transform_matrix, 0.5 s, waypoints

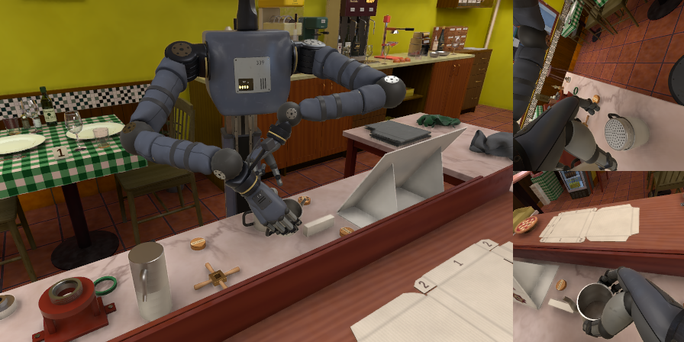R 535 -11 139, -50 58 -64, 86 30 -40, 65, tips 16 7 124, 21 87 125, 4 87 125, -13 81 121, -28 82 110. L 380 -38 146, 34 4 -94, 14 99 9, 91, tips 15 6 125, 23 -99 125, 6 -100 125, -10 -40 64, -22 -39 59. Base. Camera 1258 -274 611, -88 22 -42, 25 97 -1
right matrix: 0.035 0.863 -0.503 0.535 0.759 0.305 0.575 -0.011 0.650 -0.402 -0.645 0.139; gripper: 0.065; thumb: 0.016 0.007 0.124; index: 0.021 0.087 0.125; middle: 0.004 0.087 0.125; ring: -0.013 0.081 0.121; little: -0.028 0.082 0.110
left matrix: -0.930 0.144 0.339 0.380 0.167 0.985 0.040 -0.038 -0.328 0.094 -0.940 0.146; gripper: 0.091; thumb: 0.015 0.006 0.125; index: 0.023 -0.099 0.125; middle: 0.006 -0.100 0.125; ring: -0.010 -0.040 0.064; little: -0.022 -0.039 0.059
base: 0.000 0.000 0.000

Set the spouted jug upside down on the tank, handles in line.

right matrix: 0.515 0.566 -0.644 0.507 0.748 0.069 0.660 -0.064 0.418 -0.821 -0.388 0.150; gripper: 0.051; thumb: 0.016 0.035 0.121; index: 0.020 0.072 0.124; middle: 0.005 0.076 0.123; ring: -0.013 0.079 0.121
left matrix: -0.588 0.348 0.730 0.371 0.498 0.867 -0.013 -0.064 -0.638 0.356 -0.683 0.161; thumb: 0.015 0.007 0.125; index: 0.023 -0.100 0.125; middle: 0.007 -0.100 0.125; ring: -0.010 -0.040 0.066; little: -0.021 -0.039 0.060
